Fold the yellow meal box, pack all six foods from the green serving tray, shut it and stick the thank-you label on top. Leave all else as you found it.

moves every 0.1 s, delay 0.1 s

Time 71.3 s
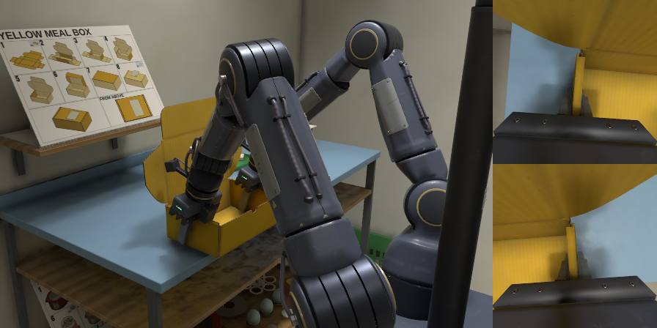C518 R497629551470593522560500580009e563521507 L464629504470593523560500580009e502526433

L502499499 B496477523
B495470531
B493463539
B493457544
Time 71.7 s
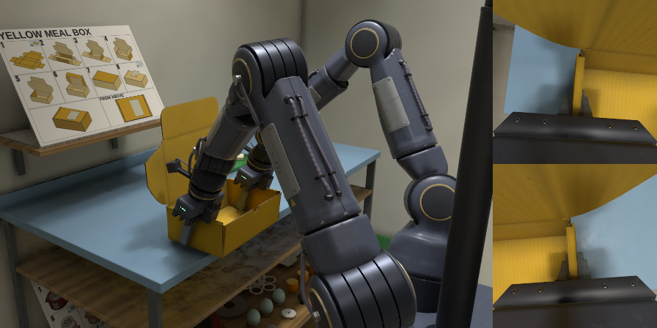C518 R495629552468593520554500584009e565521512 L465629503468593521555500584009e509526435

B492451550
B491445557
B491440561
B491437563
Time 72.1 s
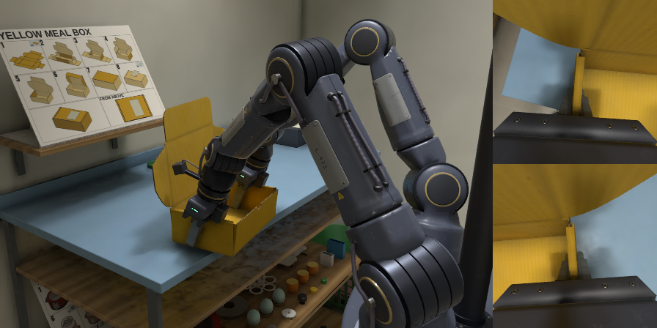C518 R492629554466593515541500591009e566521526 L469629501466593516541500591009e523526441

B491434568
B491434568
B490430572
B490430572
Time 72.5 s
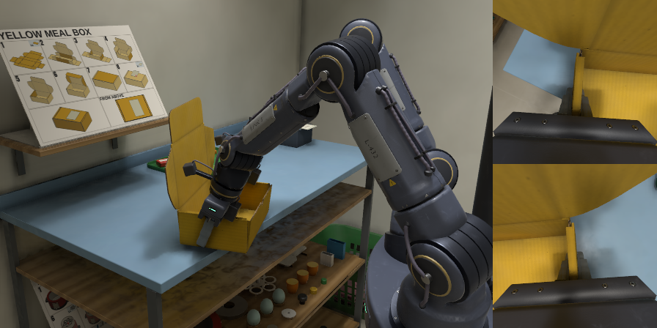C518 R486629557463593508522500598009e564521544 L475629501463593508522500598009e539526452

B490431571
B490434567
B491434567
B491438563
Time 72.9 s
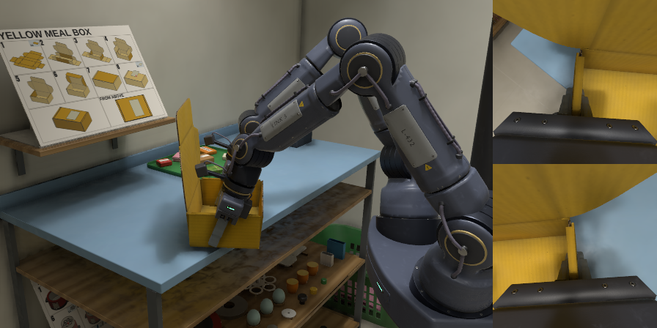C518 R479629558463593500500500600009e559521562 L481629501462593500501500600009e554526467

B491444558
B492449553
B493455547
B494461540
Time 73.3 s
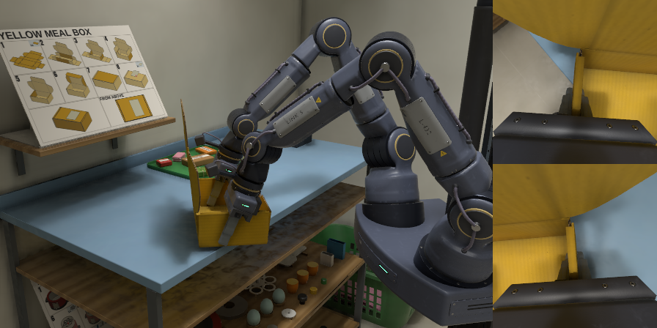C518 R474629558463593493482500598009e551521576 L486629502463593493482500598009e564526482

R501499500 B494467534
B495474526
B497482518
B498490511
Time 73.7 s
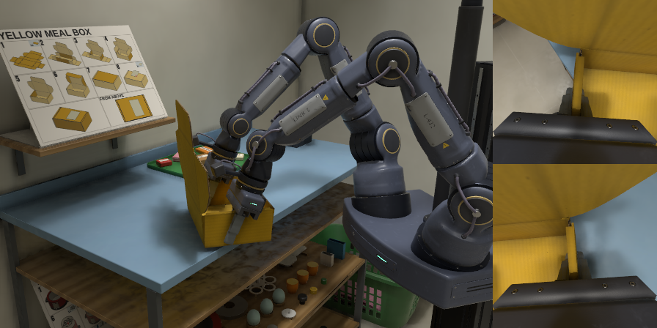C518 R471629558464593489472501596009e546521584 L488629503464593490472500596009e568526491

hold
hold
hold
hold
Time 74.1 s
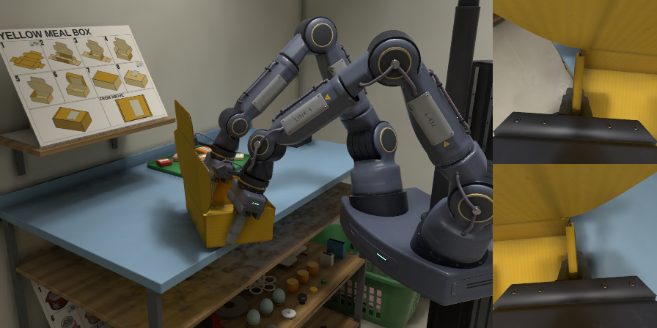C518 R470629557464593489470500595009e545521585 L489629503464593489470500595009e569526493

R501499500500500500500
L501500500
R501500499e495497497 Le496497502
Re492493496 Le494493504
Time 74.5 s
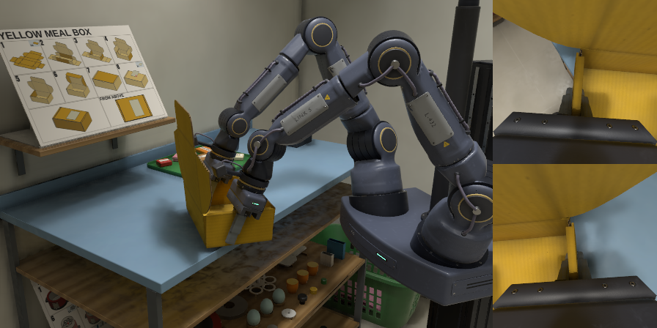C518 R470629557465593489470500595009e545521585 L489629503464593489470500596009e569526493

R501500500e490491495 L501500500e492491504
Re490491494 Le491491504
Re489490494 Le491490505
R501499500e489490495 L501499500e491490505
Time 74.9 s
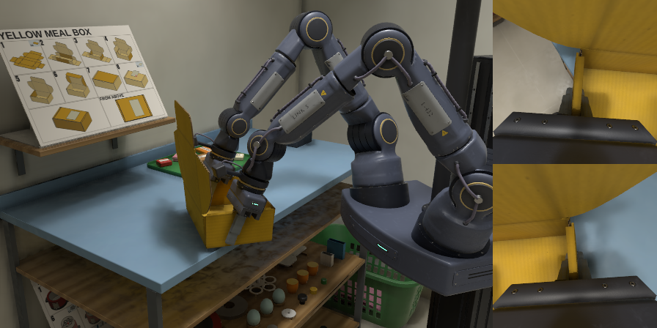C518 R470629557465593489470500595009e541517583 L489629503464593489470500596009e566522495

Re490492496 Le492492504
Re492494496 L502499500e493494503
R502498500 Le495496501
R501498500 L501498500
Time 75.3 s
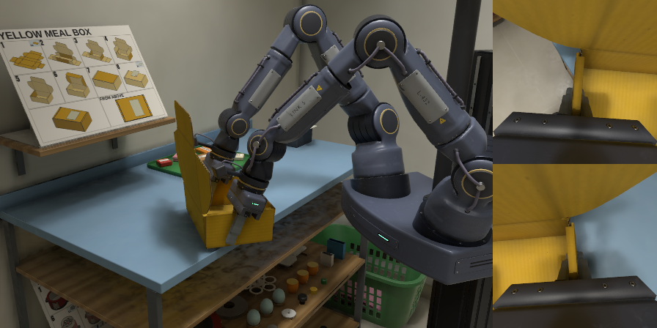C518 R470629557465593488470501595009e537514581 L489629503464593489470500595009e563518497

hold
hold
hold
hold
R510499514500506501500 L498499510500506500500
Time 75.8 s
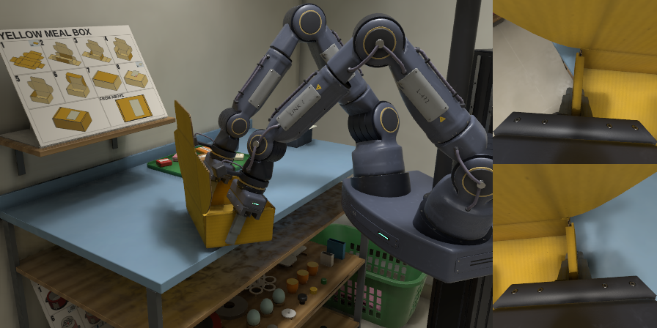C518 R470629557465593488470501595009e536513581 L489629503464593489470500596009e562518497

R517499528500512501500 L495499520500512500500
R517499531500513501500 L492499523500513500500
R514499530501513500500 L489500523500513500500
R513499527501513500500 L487500522500512500500
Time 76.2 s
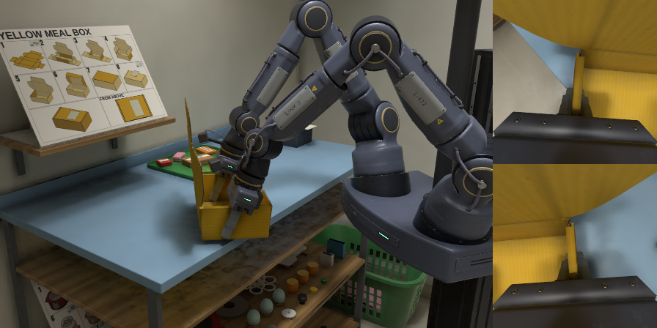C518 R476629568463593494487501599009e540510581 L486629512463593495487500599009e561519497

R513499526501513500500 L487499522500513500500
R514499526500513500500 L487499524500513500500
R514499526501513500500 L487500525500513500500
R514500524501513500500 L488501525500512500500
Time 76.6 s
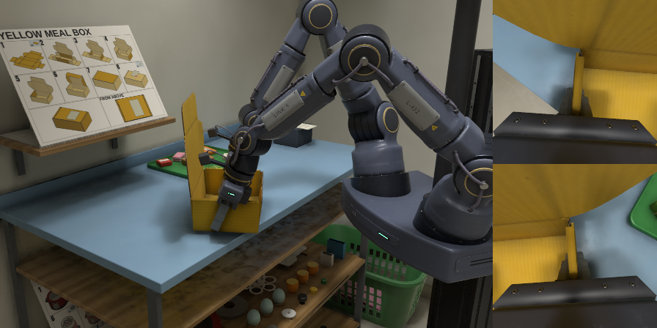C518 R482629580462593502507501600009e544508580 L480629522463593503507500600009e556523495

R513502522501512500500 L489502523500512500500
R508503514500508500500 L493503514500507500500
R503503504 L498503504
R502502500 L501502499
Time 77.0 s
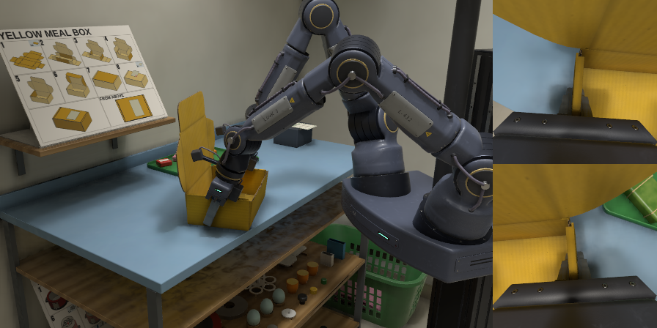C518 R486631587463593507521501598009e545507579 L475631531464593508521500598009e552529495

hold
hold
R501501500501500501531 L501500498500500501531
hold
hold
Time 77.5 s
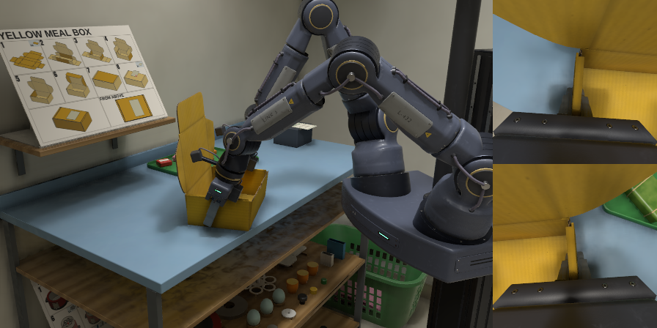C518 R486631587464593508521500598011e545508579 L476631531465593508521500598009e551530495

L500500499
hold
hold
hold
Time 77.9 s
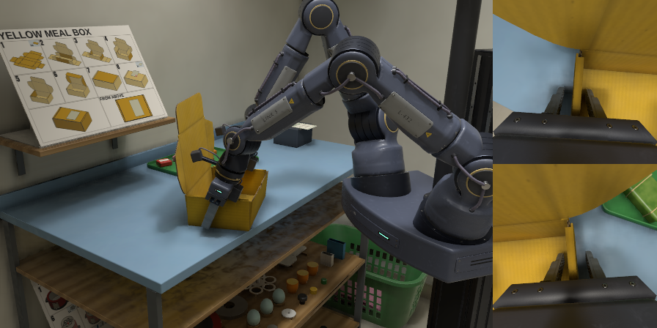C518 R486631588464593508521500598040e545508579 L475631531464593508521500598040e551529495

hold
R505493498 L504491498
R510477497 L509474497
R514464496 L513460498
R515461496 L515456498
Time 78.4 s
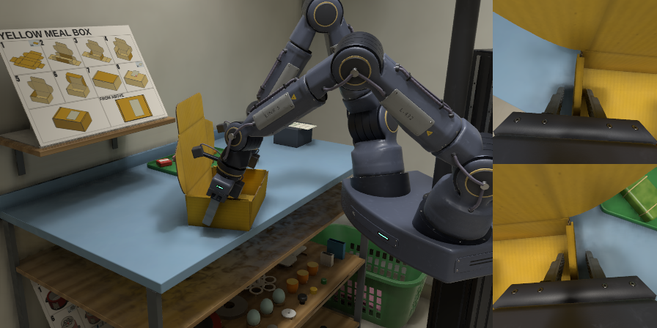C518 R488627587464593508521500598040e550505579 L477626530464593508521500598040e554526494

R515464501500499500500 L516460492501498501500
R515466508500498499500 L520466481504496501500
R514475520500495499500 L524474470506493501500
R512487534501492498500 L526480462507491501500
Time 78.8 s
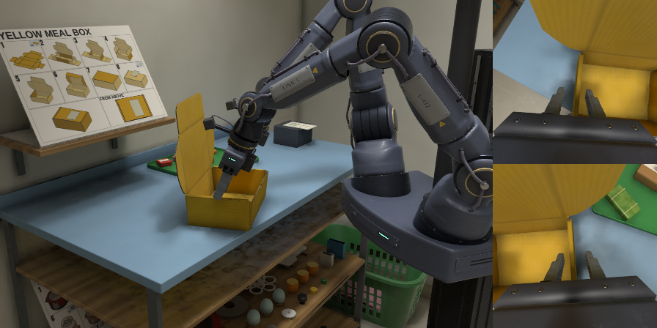C518 R494610588464593507519500598040e568498586 L484609526462592509518498598040e565515487

R510495544501489497500 L528484459508490501500
R506497547501488496500 L528486459509490501500
R499498544501488496500 L526487461508490501500
R489501533501488497500 L522489468506492501500
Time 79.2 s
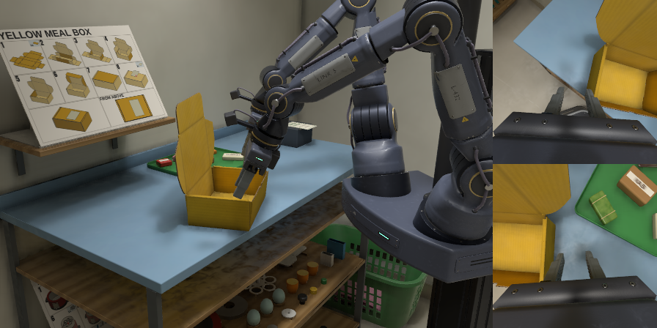C518 R498607606467594502504499600040e575499607 L496601508459590515504486599040e581507473

R481504528501488497500e465503479 L519490471506493501500
R474506525501487496500e455508479 L519490470506493500500
R463509521501486496500 L522488466507492501500
R456512520500485496500 L525486463508491501500
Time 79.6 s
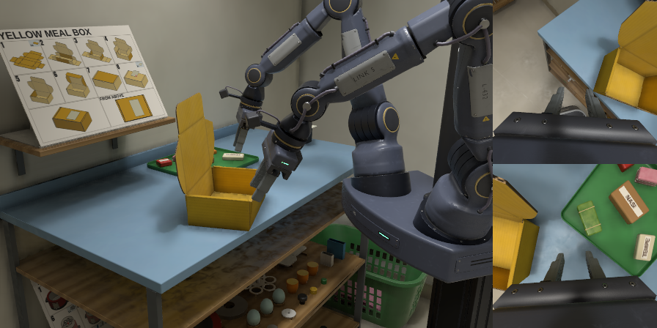C518 R490609619473596497485499599040e562501601 L504597494456588518492476597040e594503464

R452513519500484496500 L527486460508490501500
R456512517501485497500 L528485458508490501500
R475507510 L528485458508490501500
R494500503500498500500 L524487464508492501500
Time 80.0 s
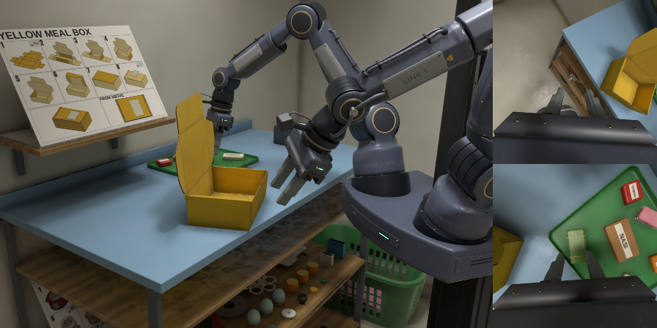C518 R470615627481598492463500593040e538513601 L515590477451584522479464591040e612502459

L514492480504495501500
L505498494
hold
L500500500
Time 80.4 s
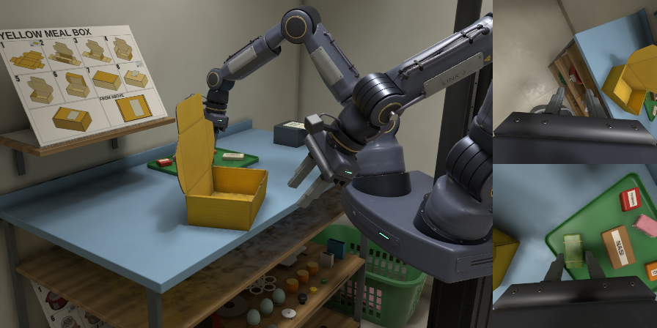C518 R468615628481598491461500592040e537514602 L522587467448582523472458586040e621501460

hold
hold
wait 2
R501498500500500500517
hold
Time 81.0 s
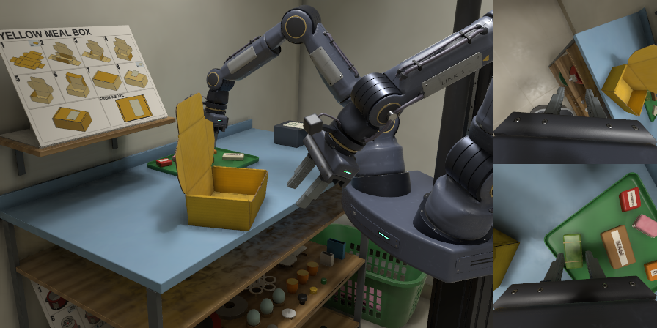C518 R468615628481598492461500592040e537514602 L522587467448582523472458586040e621501460

R501499500
hold
hold
hold
